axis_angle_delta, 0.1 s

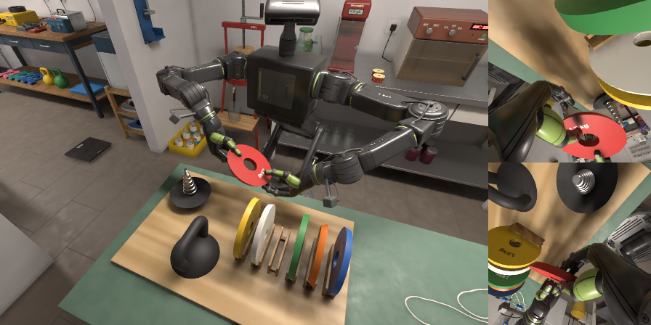R 497 84 173, -2 98 -20, 10 -20 -97, 9, tips 19 35 124, 30 58 126, 8 61 127, -10 43 56, -22 42 51. L 488 183 118, 23 -97 3, 8 5 100, 43, tips 15 -18 124, 24 -76 126, 6 -76 125, -10 -40 66, -21 -40 59. Base. Camera 941 396 637, -62 -41 -67, -54 84 -1

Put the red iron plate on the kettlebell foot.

right position: 0.0 0.0 0.3; rotation: 1.00 -0.05 -0.01 1.0; gripper: 0.0; thumb: 0.5 3.6 -1.9; index: -1.1 -2.2 -1.0; middle: -0.4 -2.5 -1.3; ring: 0.0 -0.1 0.0; little: 0.0 0.0 0.0
left position: 0.1 -1.3 0.6; rotation: 0.39 -0.10 0.91 0.1; gripper: 4.3; thumb: 0.0 0.0 0.0; index: 0.0 0.0 0.0; middle: 0.0 0.0 0.0; little: 0.0 0.0 0.0
base: 0.0 0.0 0.0
